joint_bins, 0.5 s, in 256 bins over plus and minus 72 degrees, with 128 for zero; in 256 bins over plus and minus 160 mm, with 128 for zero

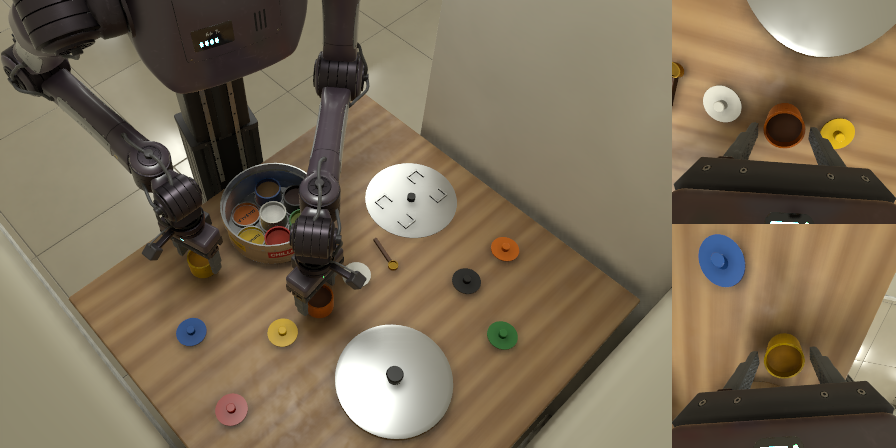R joints -44 15 -17 124 8 -78 72, 203 -169 903, -1 0 -100, -85 -53 1, 72. L joints 1 -1 -35 89 0 -90 59, 386 0 903, -1 0 -100, 40 -92 0, 72. Torso joints 931. Base. Camera 907 -237 2016, -48 26 -84, 47 88 0

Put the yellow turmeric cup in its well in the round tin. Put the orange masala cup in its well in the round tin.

129 127 128 125 128 130 127 167 128 128 128 125 128 130 128 167 128 128 128 128
